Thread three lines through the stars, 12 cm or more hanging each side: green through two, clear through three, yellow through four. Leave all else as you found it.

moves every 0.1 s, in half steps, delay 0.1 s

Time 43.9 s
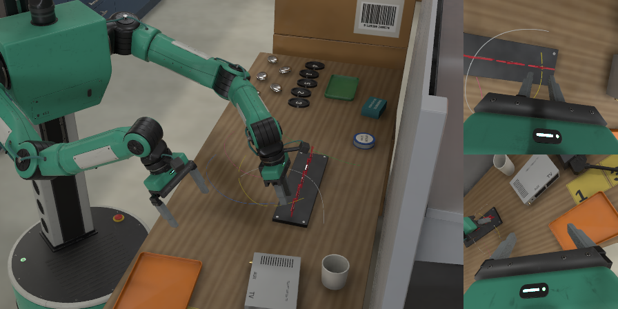C535 R474743536545589491442521421110e373735578 L537779586531595490468500405032e499735683

L529490491496496485500
L532492491494496484494
L530496493494496484500
L523500496496496485500
L512500498
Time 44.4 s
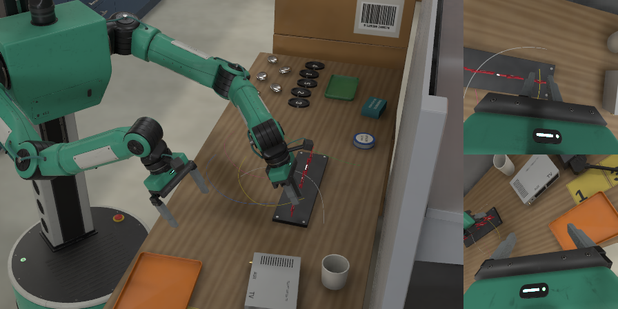C535 R474743536545589491442521421110e373735578 L545778584543589487472500404026e499735682

L504500499499498496500
hold
hold
hold
L497500503500500500488
L500500503500500500474
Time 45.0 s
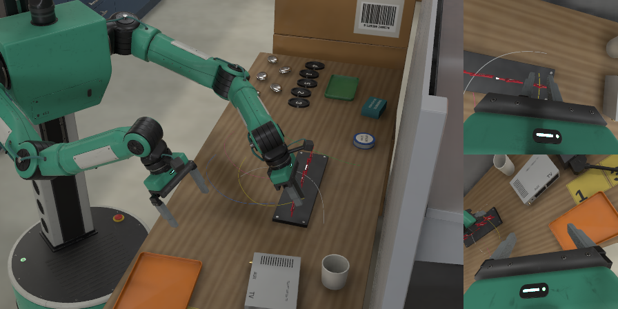C535 R474743536545589491442521421110e373735578 L546778584545588487473500404026e498735682

L500500503
hold
hold
L498496501
L503496500
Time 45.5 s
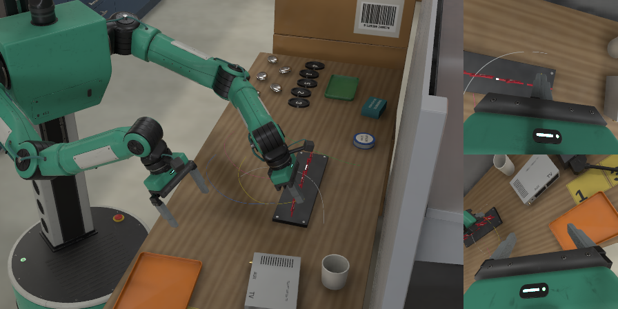C535 R474743536545589491442521421110e373735578 L547779584545588487473500404000e498735682

L507494499
L517490502496494501500
L524488504492488499500
L531486506487480500500
L535486507484474500500
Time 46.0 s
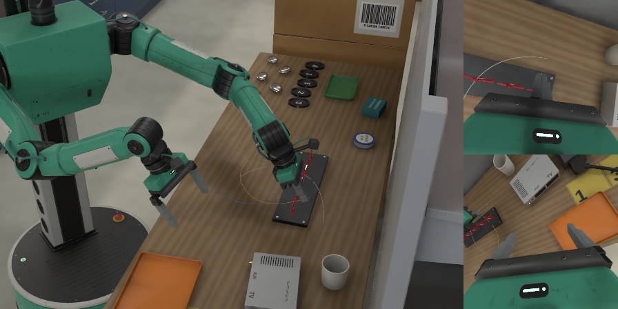C535 R474743536545589491442521421110e373735578 L551777584546588487478496402000e498734682

L536484509483470501500
L535486510483468501500
L534488513482468500500
L533492514482468500500
L533494517483468501500
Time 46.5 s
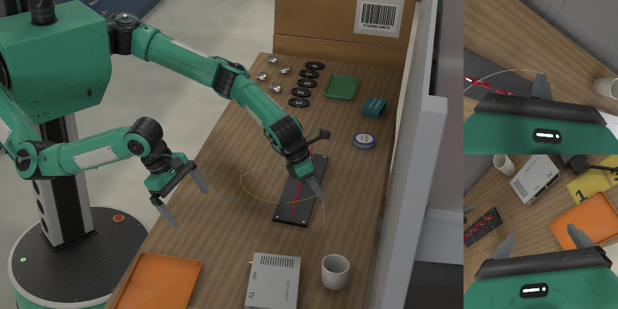C535 R474743536545589491442521421110e373735578 L562775587548586486507480402000e498733681

L531494516483470501500
L531494518482470500500
L528498521482468500500
L528500524480468501500
L528502524480470501500
